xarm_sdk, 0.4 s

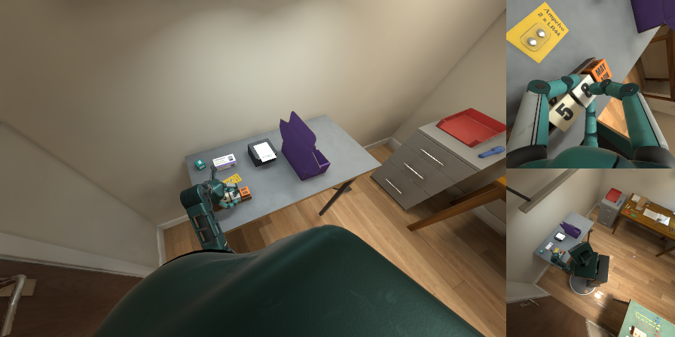R 384 -233 859, -25 -66 -71, -93 -2 35, 26, tips 0 -28 153, 6 3 144, -26 15 152. Base. Head -44 54. Camera 83 -51 1518, 42 -41 -81, -69 -72 0
arm.set_servo_cartesian([384.1, -233.1, 859.0, 153.4, -37.6, -71.7])
arm.set_gripper_position(152)
arm.move_thumb(0.0, -28.3, 152.6)
arm.move_index(5.6, 3.2, 143.9)
arm.move_middle(-25.8, 14.9, 151.8)
base.move(0.0, 0.0, 0.0)
head.move(-43.9, 53.9)

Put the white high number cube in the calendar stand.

arm.set_servo_cartesian([384.2, -233.0, 857.9, 153.4, -37.6, -71.7])
arm.set_gripper_position(141)
arm.move_index(6.1, 3.7, 143.9)
